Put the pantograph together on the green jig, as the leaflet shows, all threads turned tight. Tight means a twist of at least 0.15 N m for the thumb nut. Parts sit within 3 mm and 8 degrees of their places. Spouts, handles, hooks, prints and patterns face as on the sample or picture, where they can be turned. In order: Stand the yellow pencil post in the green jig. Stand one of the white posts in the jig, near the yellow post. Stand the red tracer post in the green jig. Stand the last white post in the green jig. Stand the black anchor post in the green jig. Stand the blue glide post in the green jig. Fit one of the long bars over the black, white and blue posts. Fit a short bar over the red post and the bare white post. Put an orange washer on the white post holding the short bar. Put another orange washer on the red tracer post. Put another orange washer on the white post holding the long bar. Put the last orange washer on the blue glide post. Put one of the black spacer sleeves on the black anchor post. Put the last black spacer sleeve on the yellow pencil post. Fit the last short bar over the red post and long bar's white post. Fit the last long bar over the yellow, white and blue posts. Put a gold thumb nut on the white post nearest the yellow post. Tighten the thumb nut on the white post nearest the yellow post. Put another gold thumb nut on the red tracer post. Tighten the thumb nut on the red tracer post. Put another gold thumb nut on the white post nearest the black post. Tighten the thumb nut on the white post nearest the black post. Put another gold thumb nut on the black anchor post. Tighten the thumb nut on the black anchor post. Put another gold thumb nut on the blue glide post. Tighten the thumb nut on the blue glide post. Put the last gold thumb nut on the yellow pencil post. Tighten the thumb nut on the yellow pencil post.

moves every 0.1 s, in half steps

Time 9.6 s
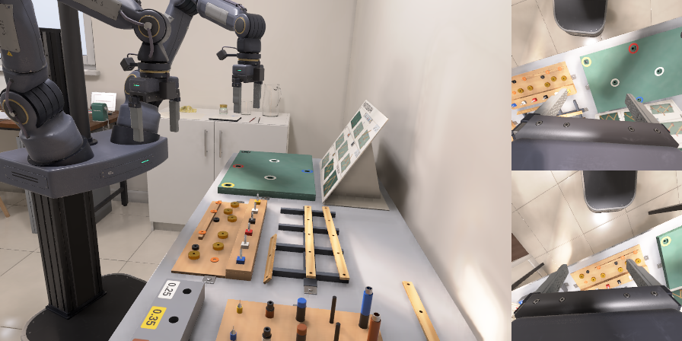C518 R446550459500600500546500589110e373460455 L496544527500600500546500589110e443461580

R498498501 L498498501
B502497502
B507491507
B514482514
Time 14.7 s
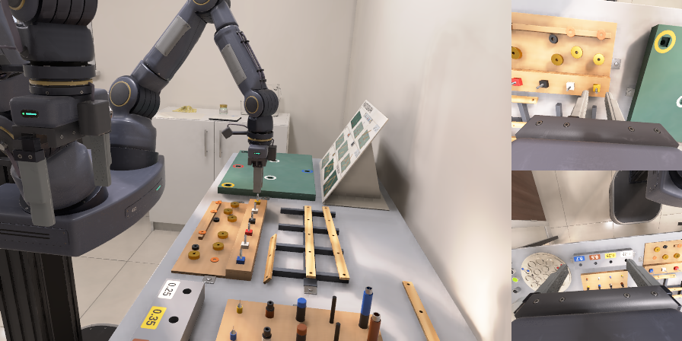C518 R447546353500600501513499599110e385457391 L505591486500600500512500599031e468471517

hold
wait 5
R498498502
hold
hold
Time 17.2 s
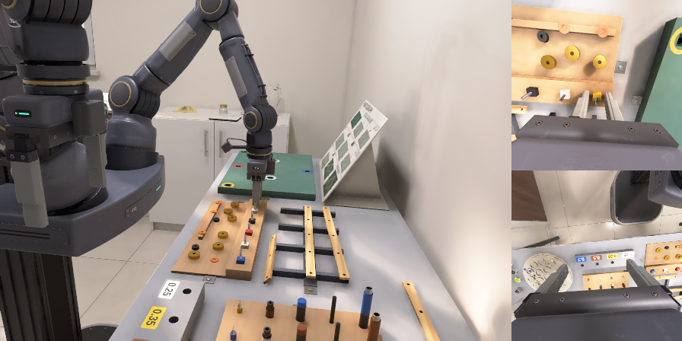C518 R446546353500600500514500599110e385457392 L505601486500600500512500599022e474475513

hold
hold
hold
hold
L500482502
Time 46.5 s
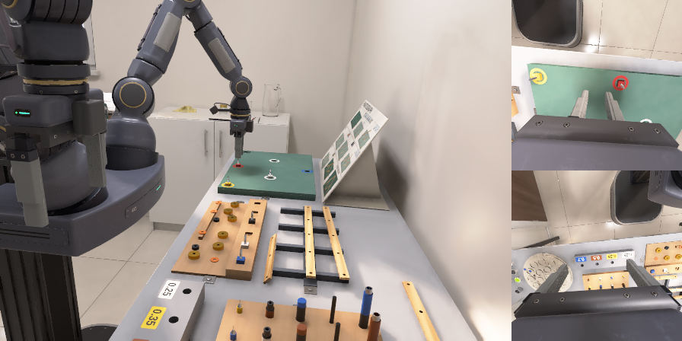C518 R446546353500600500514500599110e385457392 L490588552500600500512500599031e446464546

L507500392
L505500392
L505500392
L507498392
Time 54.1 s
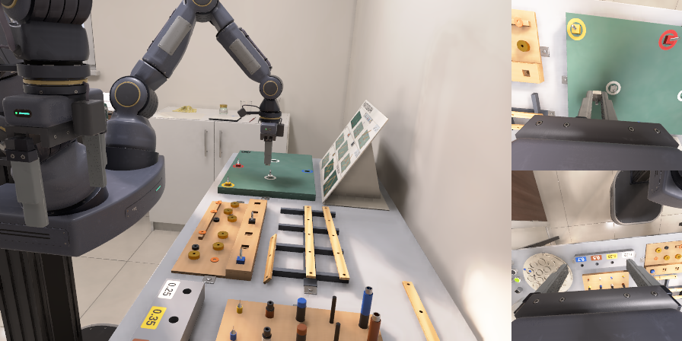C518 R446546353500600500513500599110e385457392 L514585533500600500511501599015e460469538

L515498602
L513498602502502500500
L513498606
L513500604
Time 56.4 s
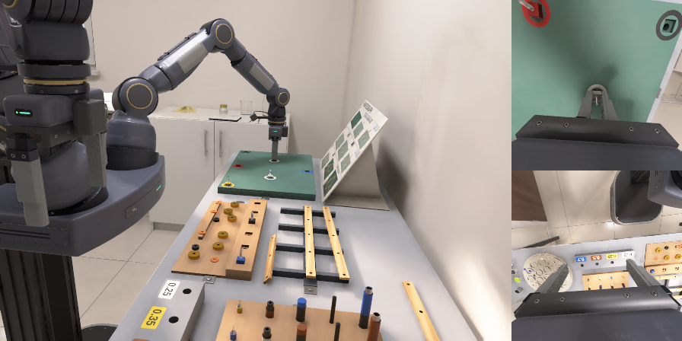C518 R446546353500600500513500599110e385457392 L522599591500600500512500599015e469491561

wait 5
L498500500
L496502500
L496506500
L498506500
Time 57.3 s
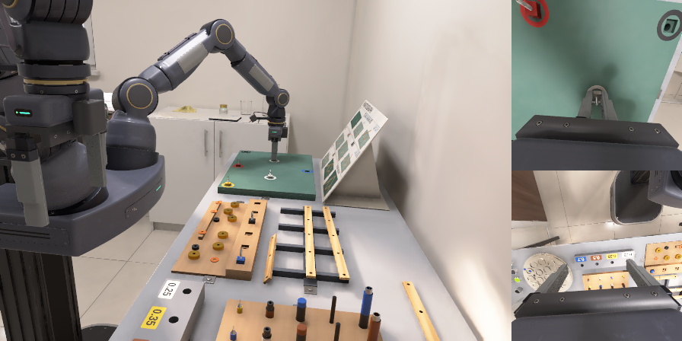C518 R446546353500600500514500599110e385457392 L522600591500600500512500599015e469491562

L498508500
L498506500
hold
hold
L498500500500500500510
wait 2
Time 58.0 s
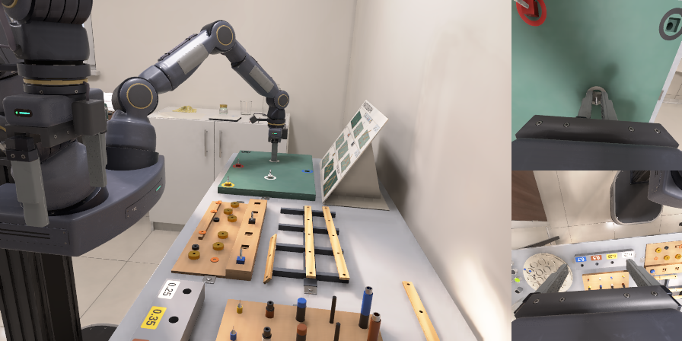C518 R446546353500600500514500599110e385457392 L522601591500600500512500599015e469492562

hold
hold
hold
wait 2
L498480498
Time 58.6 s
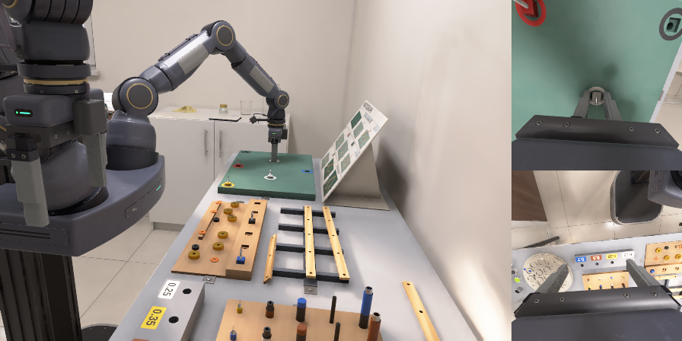C518 R446546353500600500513500599110e385457392 L522601591500600500511500599025e469492562

L498462496500500500506
L496444488
L495438472
L490452438e475454477
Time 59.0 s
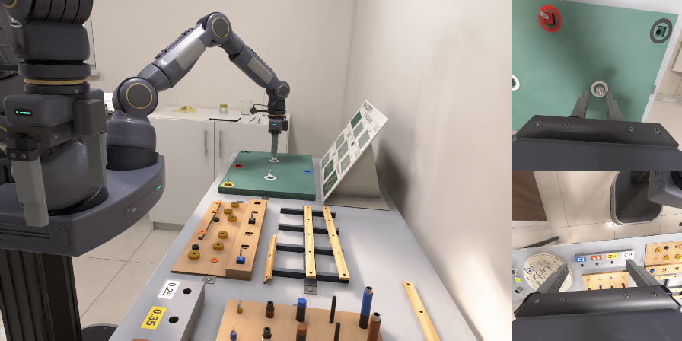C518 R446546353500600500514500599110e385457392 L522593589500600500511500599030e466485559

L485474408e479456469
L483490393
L481496389
L481498389
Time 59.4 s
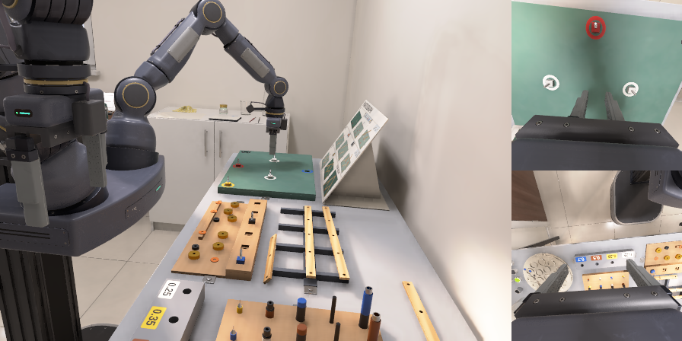C518 R446546353500600500514500599110e385457392 L519588569500600501511499599031e462477551

L481498389
L481498389
L481498391
L483498391
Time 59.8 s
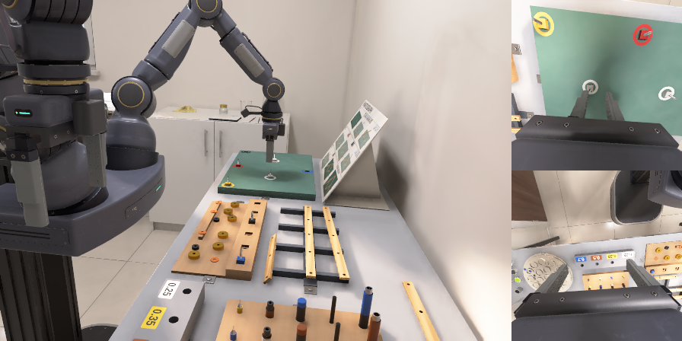C518 R446546353500600500513500599110e385457392 L515588542500600501511499599031e462471542

L483500391
L483500391
L481498393
L481498395
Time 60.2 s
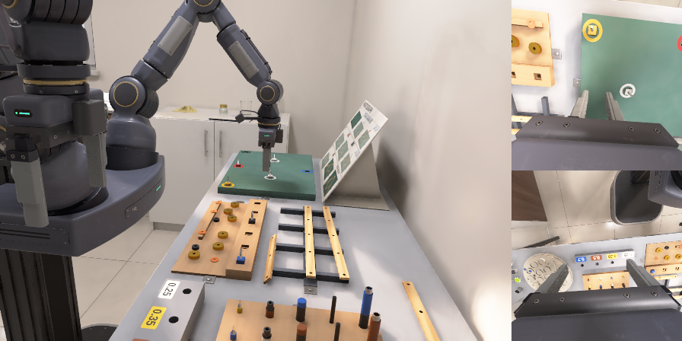C518 R446546353500600500513500599110e385457392 L511588519500600501511499599031e463469532

L481500391
L483500391
L483498391
L483498391
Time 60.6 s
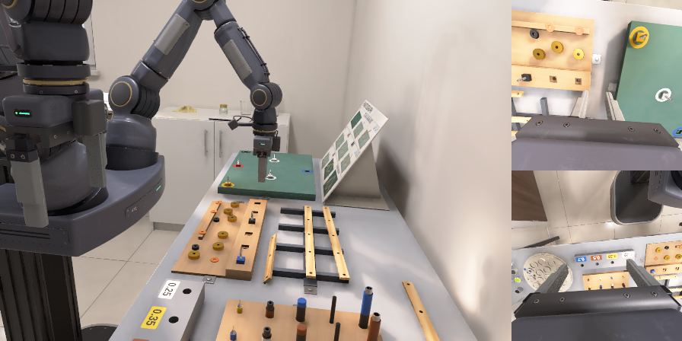C518 R446546353500600500514500599110e385457392 L508588497500600501511499599031e465468520

L481498393
L481500393
L483500391
L485502398
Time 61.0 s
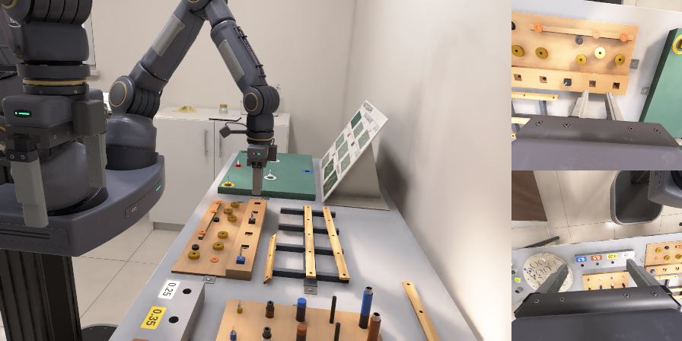C518 R446546353500600500513500599110e385457392 L504588471500600501511499599031e467470505

L485506408
L490514440
L495518472
L496512492
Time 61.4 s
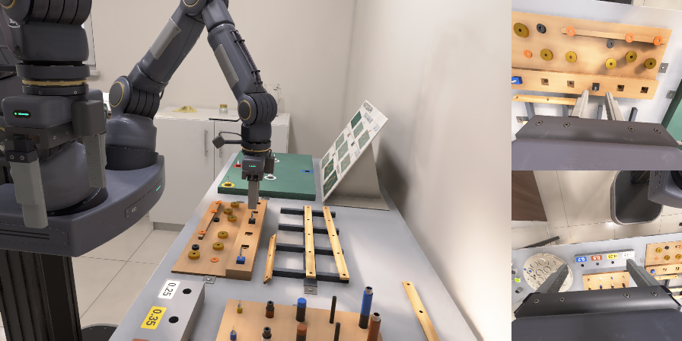C518 R446546353500600500513500599110e385457392 L502591456499600501511499599031e468473495

hold
hold
hold
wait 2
L500500504
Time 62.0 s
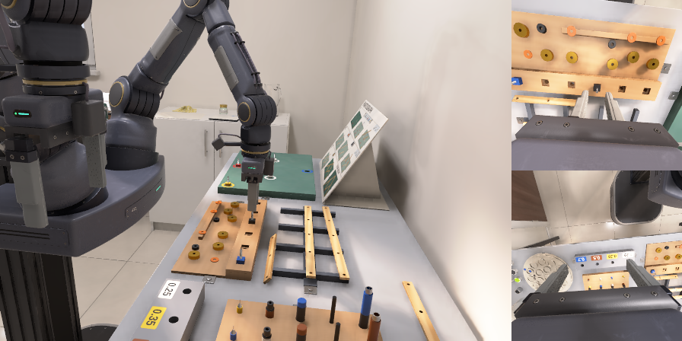C518 R446546353500600500514500599110e385457392 L502591456500600500511500599031e468473495

hold
hold
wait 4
L496512502
L496524502
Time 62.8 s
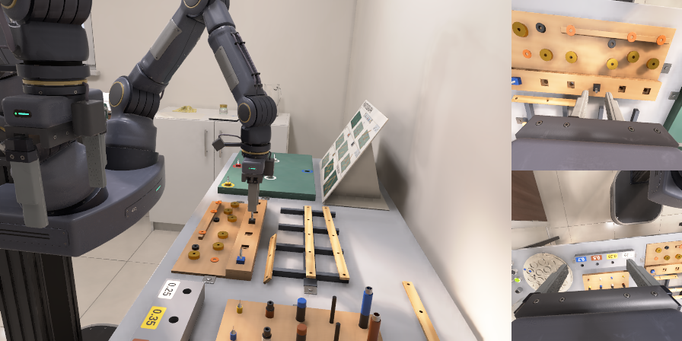C518 R446546353500600500513500599110e385457392 L502592456500600500511500599031e469474495

L496534502
L498536502498498498500
L498532502
L498520502
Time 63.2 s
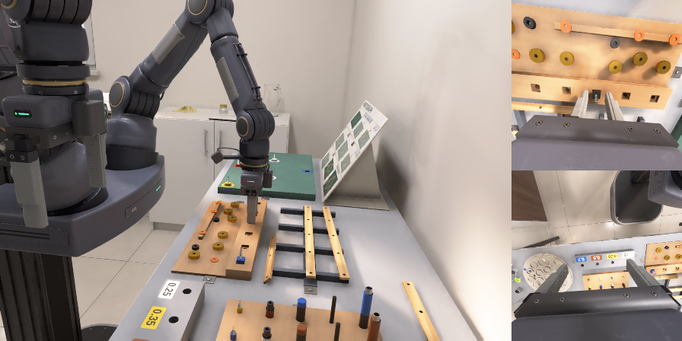C518 R446546353500600500513500599110e385457392 L502600456500600500511500599031e472478491

L498508502
hold
hold
L498498502500500500469
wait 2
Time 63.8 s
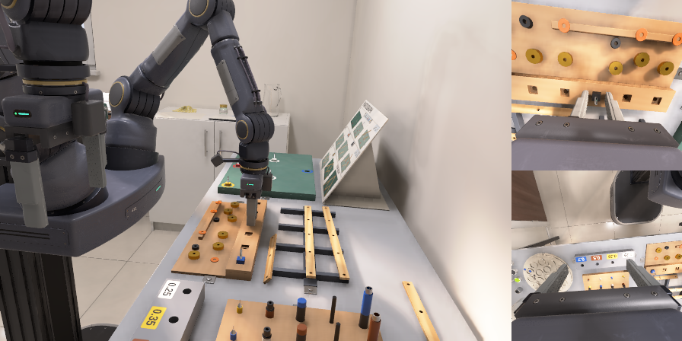C518 R446546353500600500514500599110e385457392 L502601456500600500511500599031e472478491

hold
hold
hold
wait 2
L498482502
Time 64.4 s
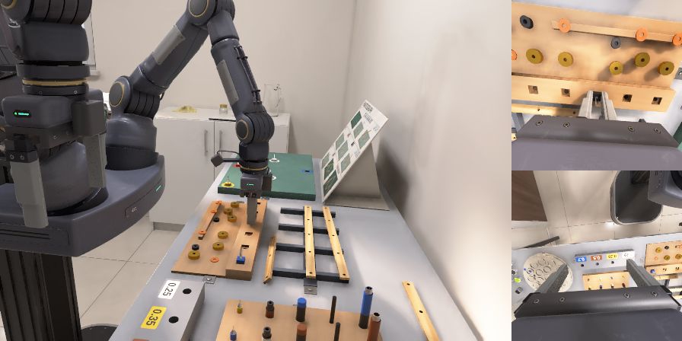C518 R446546353500600500514500599110e385457392 L502601456500600500511500599015e472478491

L498462504
L498440514
L497430532
L496444564
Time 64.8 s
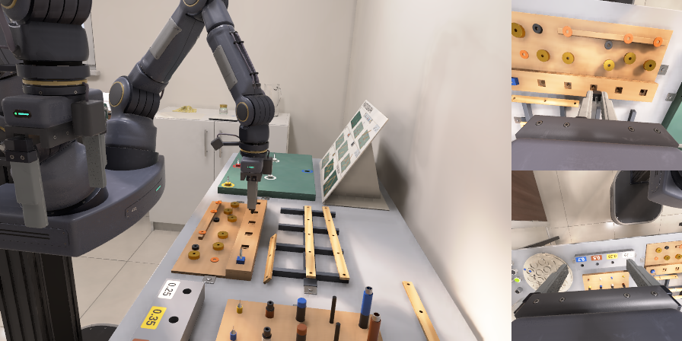C518 R446546353500600500513500599110e385457392 L502590459501600500511500599015e467471498

L495464596
L495484610
L493494612
L493500612
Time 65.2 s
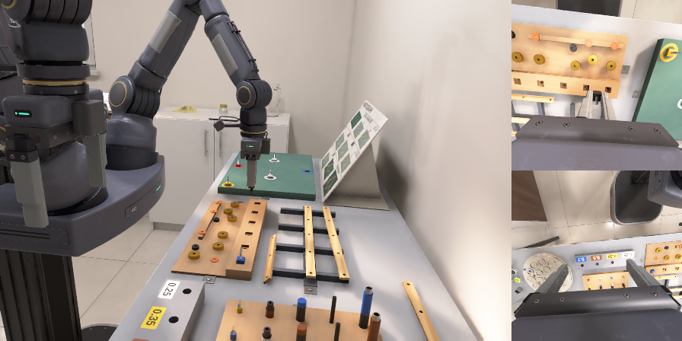C518 R446546353500600500513500599110e385457392 L501585482500600500511500599015e462466514

L493500610
L495500612
L495498614
L495498612
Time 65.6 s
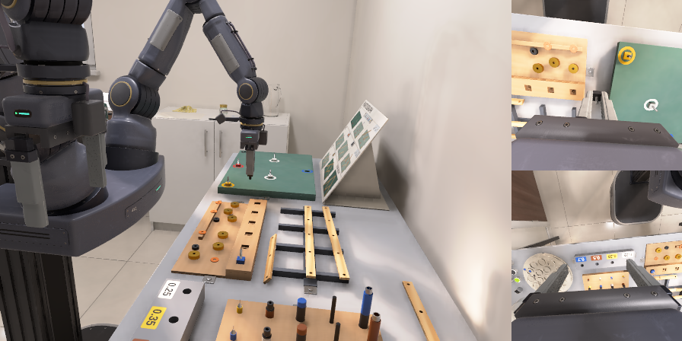C518 R446546353500600500514500599110e385457392 L500585506500600499511500599015e457464527

L493500612
L493500612
L493498612
L495498612
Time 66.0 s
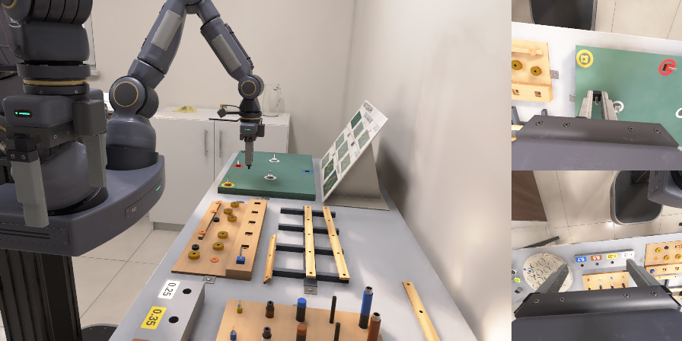C518 R446546353500600500513500599110e385457392 L498585530500600499511501599015e451464538

L495500610502502500500
L495498610
L493498610
L493500612500500500500
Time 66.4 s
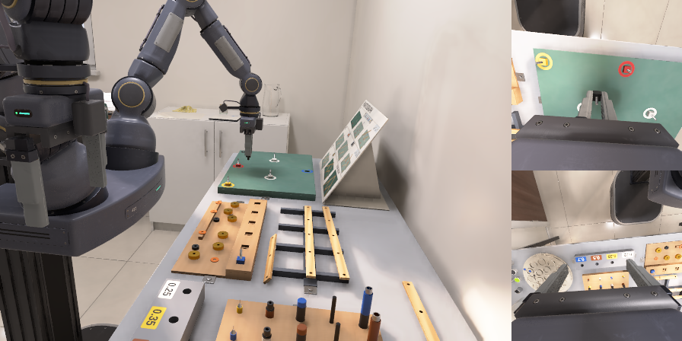C518 R446546353500600500513500599110e385457392 L497585554500600500511500599015e449465546

L493500612
L493500608
L493498608
L493498608
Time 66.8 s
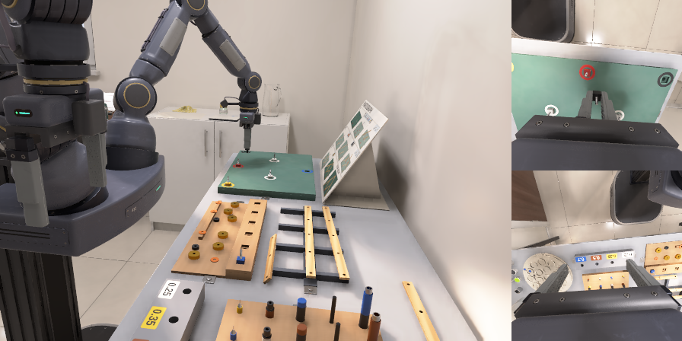C518 R446546353500600500513500599110e385457392 L496585579500600499511501599015e449469553

L493498610
L495500612
L495502608
L493508608
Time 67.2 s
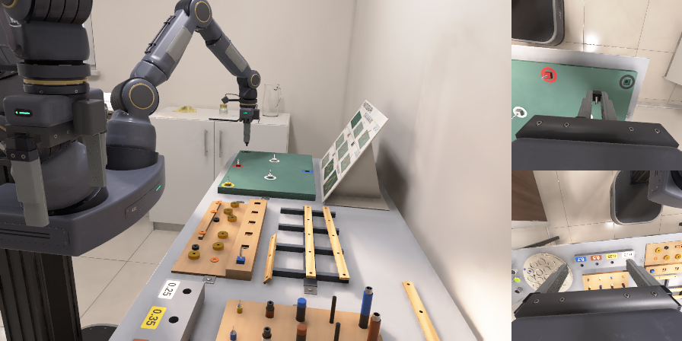C518 R446546353500600500513500599110e385457392 L495585603500600499512501599015e451477562

L493518602
L496538570
L497554540
L498554516
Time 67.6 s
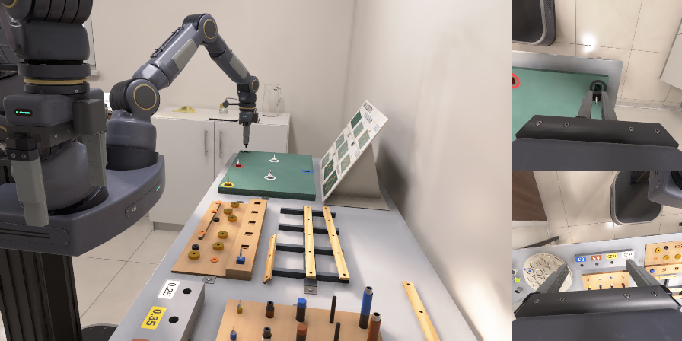C518 R446546353500600500514500599110e385457392 L494593619500600499512501599015e455488571

L498538502
L498520498
hold
hold
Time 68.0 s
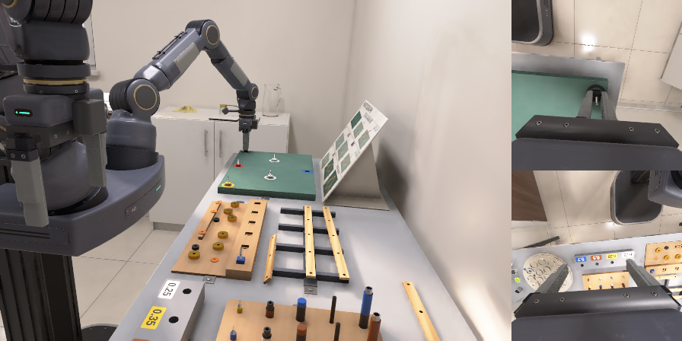C518 R446546353500600500513500599110e385457392 L494599620500600500512500599015e456491572

hold
hold
hold
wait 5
L498496498
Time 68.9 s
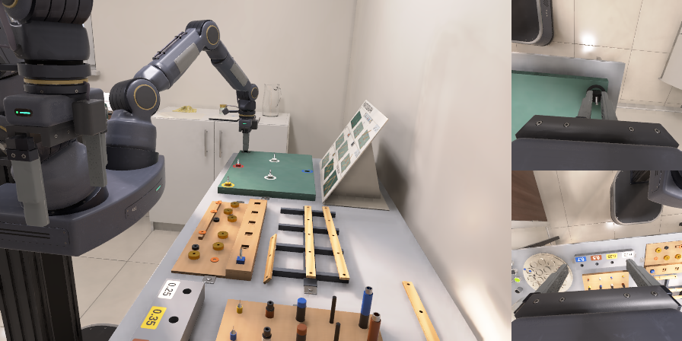C518 R446546353500600500514500599110e385457392 L494599620500600500511500599015e456491572

hold
hold
L498498498
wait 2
L498500498
hold
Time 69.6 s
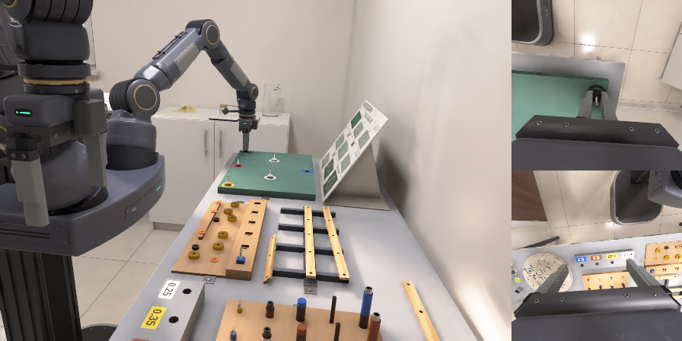C518 R446546353500600500513500599110e385457392 L494599619500600500511500599015e456490572

L498504498
L498506498
L498508500
L498508500
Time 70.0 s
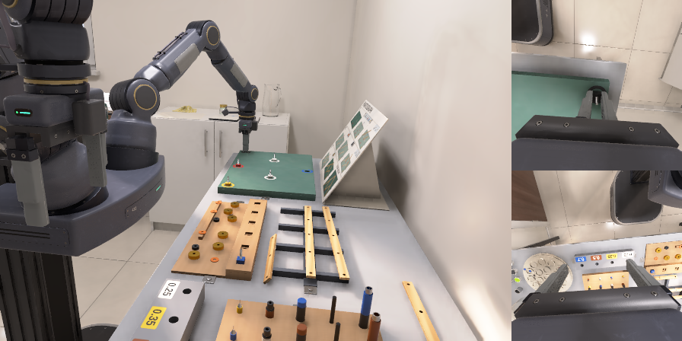C518 R446546353500600500513500599110e385457392 L494600619500600500512500599015e457491573

hold
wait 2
L498498498500500500510
hold
hold
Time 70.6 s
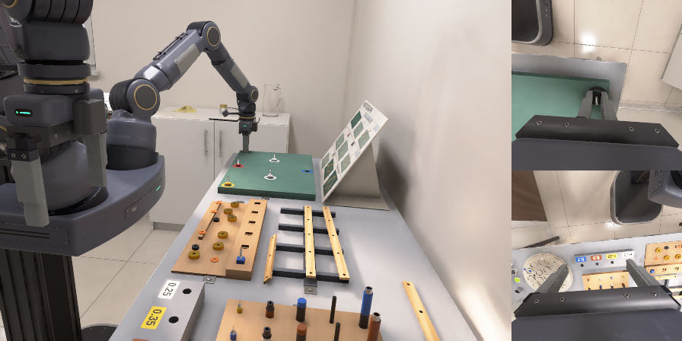C518 R446546353500600500513500599110e385457392 L494601619500600500511500599015e457492573

hold
hold
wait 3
L498482500
L498464498500500500506
